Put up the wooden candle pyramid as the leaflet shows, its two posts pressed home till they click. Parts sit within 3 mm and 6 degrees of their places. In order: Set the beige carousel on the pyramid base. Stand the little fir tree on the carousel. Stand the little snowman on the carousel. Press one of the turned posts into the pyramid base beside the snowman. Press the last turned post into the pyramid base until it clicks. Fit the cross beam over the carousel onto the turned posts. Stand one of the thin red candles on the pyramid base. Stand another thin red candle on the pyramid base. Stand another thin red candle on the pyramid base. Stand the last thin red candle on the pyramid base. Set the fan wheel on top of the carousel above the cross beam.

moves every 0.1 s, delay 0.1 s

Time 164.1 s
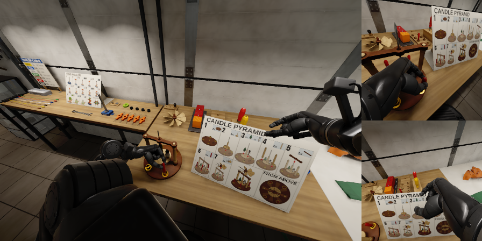C539 R572569321454577545570500572022t515521624i515572626m506544575r490540566l479539559e614578229 L478627325559573465450500414003t515467624i516444626m507455563r490457556l478458551e412619253 E544539

L501500500
hold
hold
L501499500
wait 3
L502500502
hold
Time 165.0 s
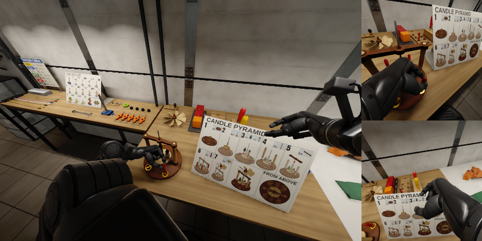C539 R572569321454577545570500572022t515521624i515572626m506544575r490540566l479539559e614578229 L478627325559573466450499413003t515467624i516444626m507455563r490457556l478458551e412619252 E544539

hold
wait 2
L501501499
L502502499
L502503500
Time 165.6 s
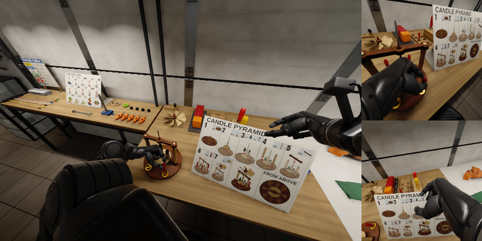C539 R572569321454577545570500572022t515521624i515572626m506544575r490540566l479539559e614578229 L478628325559573466450500413003t515467624i516444626m507455563r490457556l478458551e412619252 E544539

L502502500
L501503500
L501504500
L501505500
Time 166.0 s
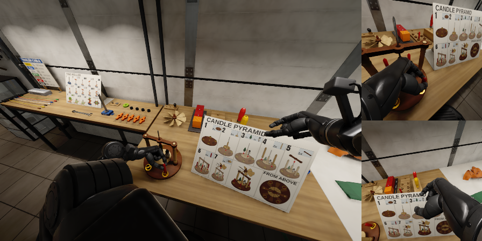C539 R572569321454577545570500572022t515521624i515572626m506544575r490540566l479539559e614578229 L478629325559573466450500413003t515467624i516444626m507455563r490457556l478458551e413619252 E544539

L501505499
L501505499
L501505500
L501505500
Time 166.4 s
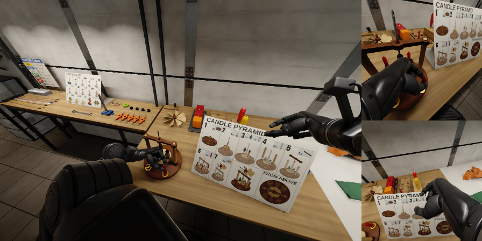C539 R572569321454577545570500572022t515521624i515572626m506544575r490540566l479539559e614578229 L479632325559573465450500413003t515467624i516444626m507455563r490457556l478458551e414620251 E544539

L501505500
L501503500
hold
hold
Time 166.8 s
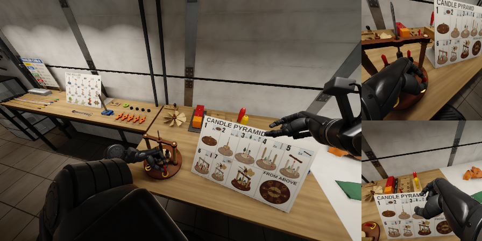C539 R572569321454577545570500572022t515521624i515572626m506544575r490540566l479539559e614578229 L478633325559573466450500413003t515467624i516444626m507455563r490457556l478458551e414620250 E544539

L501500500t502490497i502510496
L501499500t500499500i500501500
Lt500501500i500499500
L501499500t500502500i500499500
L500499500t500502500i500499500
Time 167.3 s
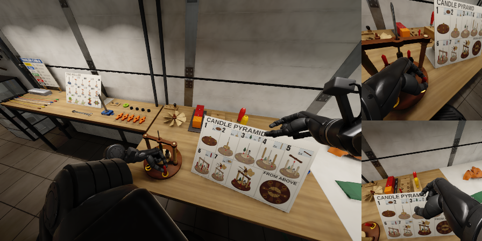C539 R572569321454577545570500572022t515521624i515572626m506544575r490540566l479539559e614578229 L478633325559573466450499413005t516469625i516442626m507455563r490457556l478458551e414620250 E544539

L499497501t500502500i500498500
L496492503t500507500i499490499m500500502r500501502l500501502
L492487506t500501500i499496499m500502506r501504503l500501504
L487479507501501500500t500505500i499493500m500501504r500501505l500501503
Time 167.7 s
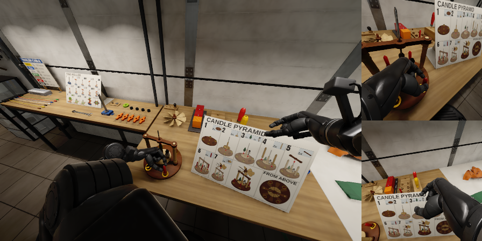C539 R572569321454577545570500572022t515521624i515572626m506544575r490540566l479539559e614578229 L477631326559573466450500413012t515473625i516437626m507455564r490458557l478459552e413619251 E544539

L484471506501501499500t499505500i499494500m500501506r500501503l501501505
L485461500503503497500t500504500m500500505r500499505
L487455493505506494500t500501500m500500505r500501505l501501504
L488449488506508493500r500501504
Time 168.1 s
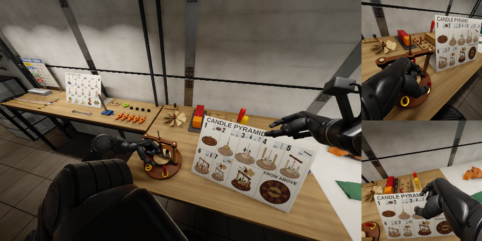C539 R572569321454577545570500572022t515521624i515572626m506544575r490540566l479539559e614578229 L471618327560572466448504415019t515477625i515430626m507457571r490459562l479460557e408616255 E544539

L489447487506508492500m500500502r500500502
L490446487507508492500r500500501
L491446490507508492500
L493448497508510491500
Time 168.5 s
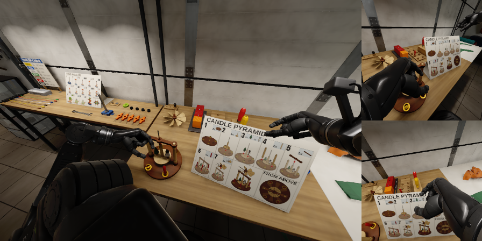C539 R572569321454577545570500572022t515521624i515572626m506544575r490540566l479539559e614578229 L465597322564569467440518422019t515477625i515430626m507457574r490460565l479461559e404613258 E544539

L497451506508510489500
L504462522501505491500
L512475538493499494500
L518491547489495496500
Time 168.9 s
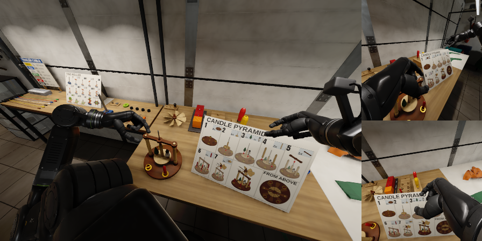C539 R572569321454577545570500572022t515521624i515572626m506544575r490540566l479539559e615578229 L465579327569563464436530429019t515477625i515430626m507457574r490460566l479461559e400610272 E544539

L520503550489494497500
L521511552489494498500
L522514551490494499500
L522515551491494499500
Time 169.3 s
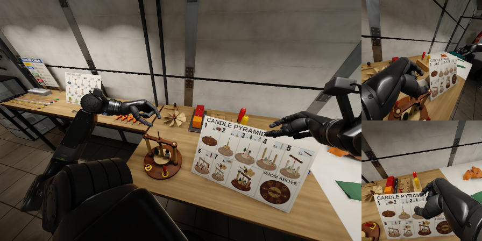C539 R572569321454577545570500572022t515521624i515572626m506544575r490540566l479539559e615578228 L473580348574554460442520421019t515477625i515430626m507457574r490460566l479461559e397603288 E544539

L522516551491494499500e502485533
L522516550491494499500e504483534
L523516549491493499500e507482535
L525516547490493499500
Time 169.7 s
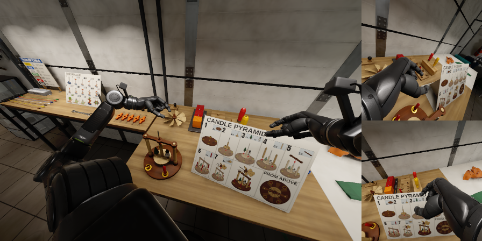C539 R572569321454577545570500572022t515521624i515572626m506544575r490540566l479539559e615578228 L482586368577547458448510415019t515477625i515430626m507457574r490460566l479461559e398597302 E544539

L529517545490494499500
L534518541492495500500
L537518536494496502500
L534515527499499505500
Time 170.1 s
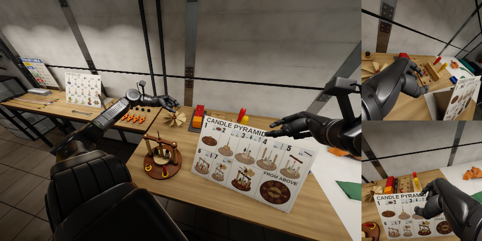C539 R572569321454577545570500572022t515521624i515572626m506544575r490540566l479539559e615578228 L494593387580541457454498411019t515477625i515430626m507457574r490460566l479461559e404589318 E544539

L529511519505502508500
L528509515508505509500
L532510513509506510500e533507524
L537511512510507511500e541515523
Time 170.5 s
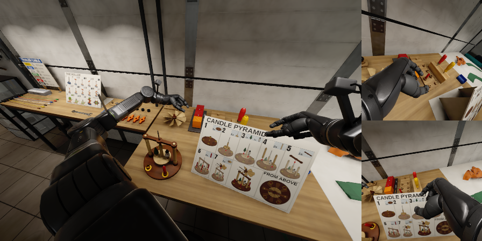C539 R572569321454577545570500572022t515521624i515572626m506544575r490540566l479539559e614578228 L506598395573552456449498414019t515477625i515430626m507457574r490460566l479461559e413583330 E544539

L544513510510508512500
L549513508511509513500
L553514506512509513500
L554514505512509513500
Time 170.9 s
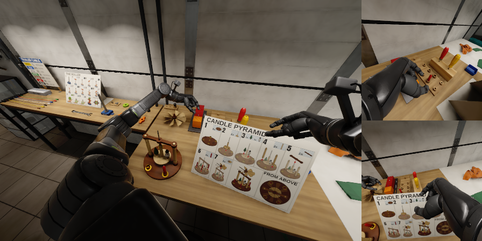C539 R572569321454577545570500572022t515521624i515572626m506544575r490540566l479539559e614578228 L523605400557569456439500421019t515477625i515430626m507457574r490460566l479461559e431588340 E544539

L550513504511508513500
L544511503510507512500
L535509502508506509500
L524506501506504506500
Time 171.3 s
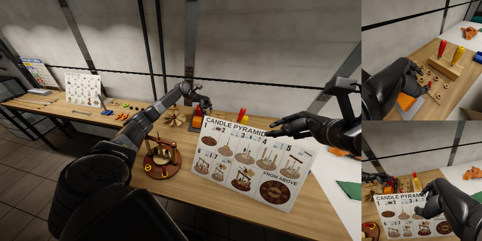C539 R572569321454577545570500572022t515521624i515572626m506544575r490540566l479539559e614578228 L542611402539584461430500429019t515477625i515430626m507457574r490460566l479461559e453587346 E544539

L513503500504502504500
L505500499
hold
hold
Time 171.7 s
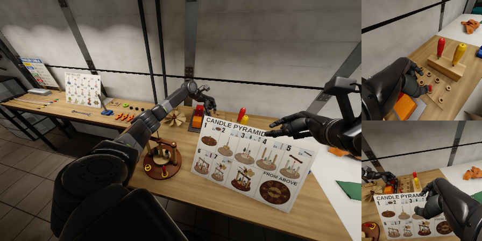C539 R571569321454577545570500572022t515521624i515572626m506544575r490540566l479539559e614578228 L547613403534587464428499431019t515477625i515430626m507457574r490460566l479461559e461586347 E544539

hold
hold
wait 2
L499498497
hold
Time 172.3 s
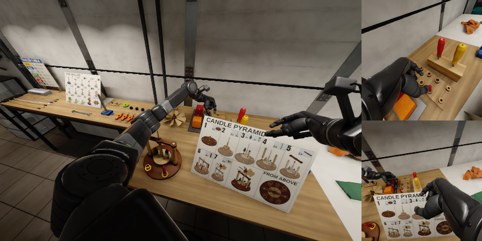C539 R571569321454577545570500572022t515521624i515572626m506544575r490540566l479539559e614578228 L547613403534587464428499431019t515477625i515430626m507457574r490460566l479461559e461586347 E544539

hold
hold
hold
Le496493502
Le493487504
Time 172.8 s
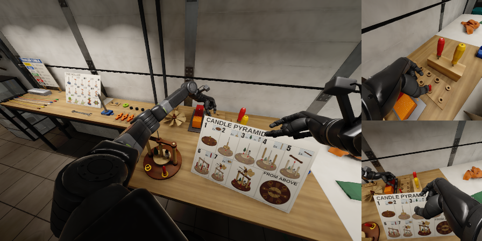C539 R572569321454577545570500572022t515521624i515572626m506544575r490540566l479539559e614578228 L547613402534587464428499431019t515477625i515430626m507457574r490460566l479461559e461586347 E544539

Le492484505
Le493485504
Le494485504
Le495485504
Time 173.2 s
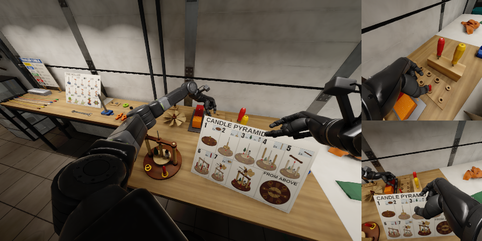C539 R571569321454577545570500572022t515521624i515572626m506544575r490540566l479539559e614578228 L547613402534587464428499431019t515477625i515430626m507457574r490460566l479461559e458580349 E544539

Le496486503
hold
hold
hold
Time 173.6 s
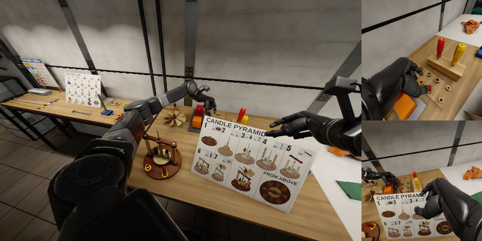C539 R572569321454577545570500572022t515521624i515572626m506544575r490540566l479539559e614578228 L547613403534587464428500431019t515477625i515430626m507457574r490460566l479461559e456575350 E544539

hold
L497504501500499500500
L494511503500497499500
L494520501500496499500
L498525498500495499500
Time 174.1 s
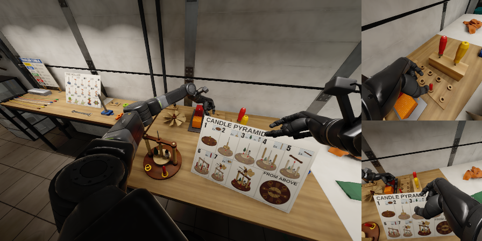C539 R572569321454577545570500572022t515521624i515572626m506544575r490540566l479539559e614578228 L545616404536587465430500429019t515477625i515430626m507457574r490460566l479461559e455576350 E544539

L503522495500495500500
L505514494501496500500
L504506495
hold
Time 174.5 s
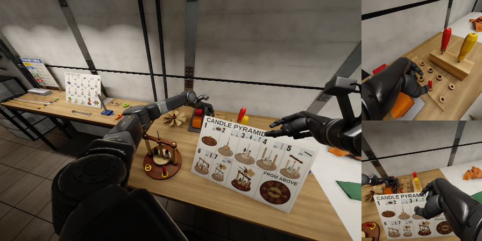C539 R572569321454577545570500572022t515521624i515572626m506544575r490540566l479539559e614578228 L547625402538586467434500425019t515477625i515430626m507457574r490460566l479461559e453580349 E544539

hold
hold
L502504496e501500500
L505510493e503502500
L507515492e504505499
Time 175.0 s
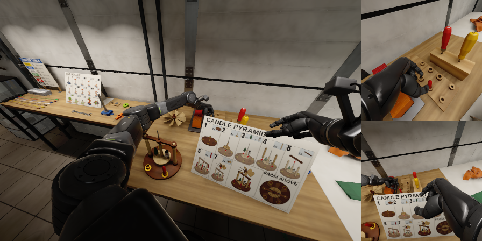C539 R572569321454577545570500572022t515521624i515572626m506544575r490540566l479539559e614578228 L547626402538587467434500424019t515477625i515430626m507457574r490460566l479461559e453580348 E544539

L507516492t500497500i500504500
L506514493t500494500i500506500
L505509494i500506500
L502505496t500495500i501506500
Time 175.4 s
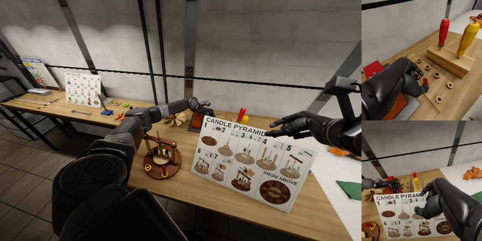C539 R572569321454577545570500572022t515521624i515572626m506544575r490540566l479539559e614578228 L550632400538587467434500425014t515474625i515433626m507457574r490460566l479461559e455582348 E544539

Lt500495500i501506500
Li501506500
Lt499495500i500506500
Lt500495500i501506500
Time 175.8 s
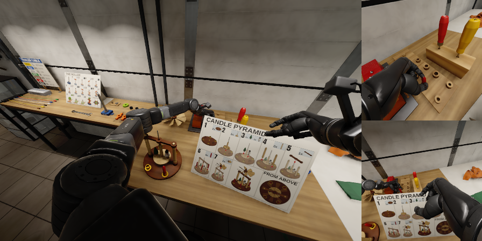C539 R571569321454577545570500572022t515521624i515572626m506544575r490540566l479539559e614578228 L550634399538587467434500425005t515468625i516440626m507457574r490460566l479461559e455583348 E544539

Lt500496499i500505499
Lt501490497i502511496m500500498r500500498l500500499
L500498498t502484494i503516493m500500497r500500497l500500497
L500492498t502482493i503517492m500500497l501500497
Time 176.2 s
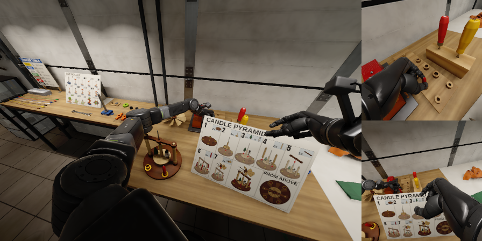C539 R571569321454577545570500572022t515521624i515572626m506544575r490540566l479539559e614578228 L550634399538587467434500425003t515467625i516442626m507456574r490460565l479461559e455583348 E544539

L500484499t502481493i503518493m500500497r500500497
L500477499m500500497r500500497l501499498
L500474499t502482494m500500497l501499498
L500475499m500500497r500500497l500500498
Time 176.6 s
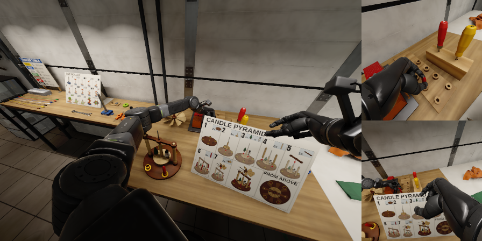C539 R571569321454577545570500572022t515521624i515572626m506544575r490540566l479539559e614578228 L550629399538587467434500425001t515466624i518443626m507456569r490460561l479461556e454581348 E544539

L500481498m500500497l500500498
L500489498m500500497r500499497l500500498
hold
L500498499t503482494m500499498l500499498
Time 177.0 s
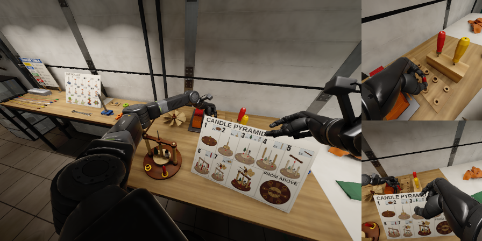C539 R572569321454577545570500572022t515521624i515572626m506544575r490540566l479539559e614578228 L550622399538587468434501425001t515466624i518443626m507456566r490460558l479460553e453578349 E544539

hold
Lm500499498r499499499
hold
hold
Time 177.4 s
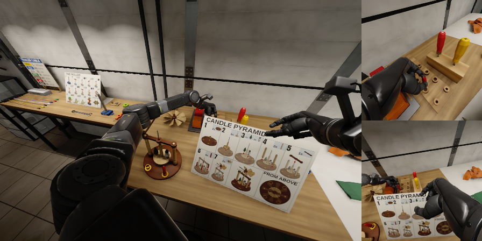C539 R572569321454577545570500572022t515521624i515572626m506544575r490540566l479539559e614578228 L550621399538587467434500425002t515466624i518443626m507455563r490459557l478459551e453578349 E544539

L500491498t503482494r500498499l500499500
L500482498
L500471499500500500500
L500467499
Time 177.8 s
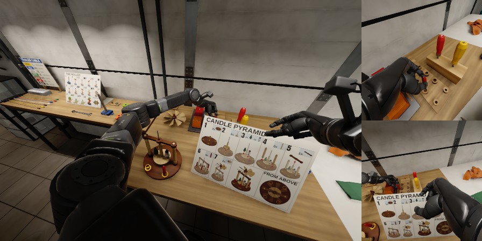C539 R571569321454577545570500572022t515521624i515572626m506544575r490540566l479539559e614578228 L550617399538586467434500425002t516466624i518443626m507455563r490457556l478458551e453577349 E544539

L500470498
L500479498
L500489499e500493501
L500495499
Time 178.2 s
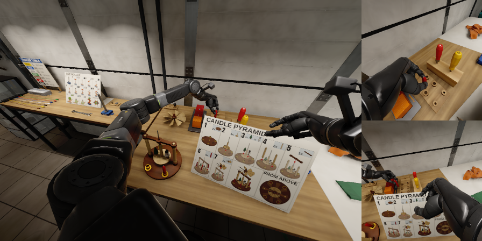C539 R572569321454577545570500572022t515521624i515572626m506544575r490540566l479539559e614578228 L550607399538587467434500425002t516466624i518443626m507455563r490457556l478458551e452573350 E544539

hold
Lt504482494
hold
hold
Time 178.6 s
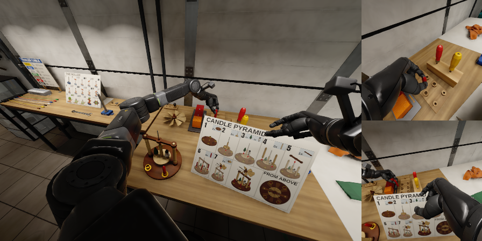C539 R572569321454577545570500572022t515521624i515572626m506544575r490540566l479539559e614578228 L550606399538586467434500425002t516466624i518443626m507455563r490457556l478458551e452572350 E544539

B497496501
B490486504
B482474508
B476467510
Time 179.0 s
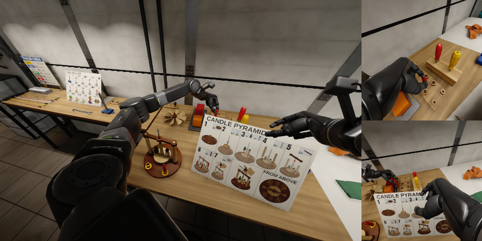C540 R572569320454577544570500572022t515521624i515572626m506544575r490540566l479539559e614578226 L550607398538586466434500425002t517466624i518443626m507455563r490457556l478458551e453572349 E544539

B477469509
B484478506
B494491502
hold
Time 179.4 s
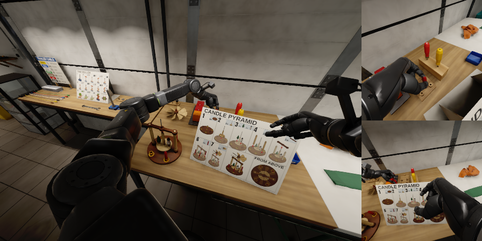C539 R572568322454576546570499572022t515521624i515572626m506544575r490540566l479539559e614578232 L550605400538587468434501425002t517466624i518443626m507455563r490457556l478458551e452572355 E544539

hold
hold
hold
L501494492
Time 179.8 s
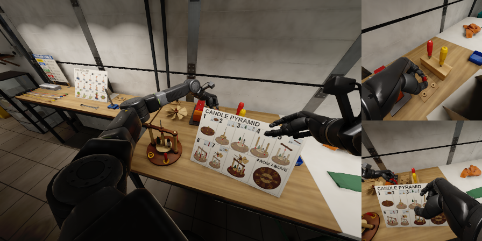C540 R571569321454577544570500572022t515521624i515572626m506544575r490540566l479539559e614578226 L550607398538586467434500425002t517466624i518443626m507455563r490457556l478458551e453572349 E544539

hold
hold
hold
hold
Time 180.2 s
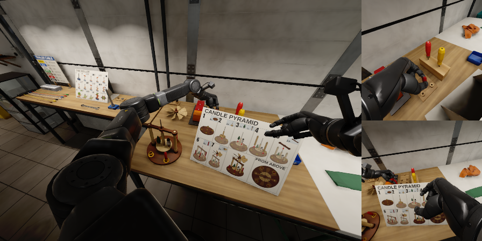C539 R572569321454577545570500572022t515521624i515572626m506544575r490540566l479539559e614578228 L550606399538587467434500425002t517466624i518443626m507455563r490457556l478458551e452572351 E544539

L497490497
L494480494
L490468493500500501500
L487459492499501502500
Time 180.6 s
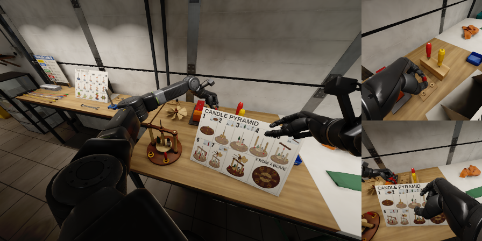C539 R571569321454577545570500572022t515521624i515572626m506544575r490540566l479539559e614578228 L548602398538587467434500425002t517466624i518443626m507455563r490457556l478458551e451571350 E544539

L485451491
L483447490499501502500
L482445489
L482444489499501502500e495478500
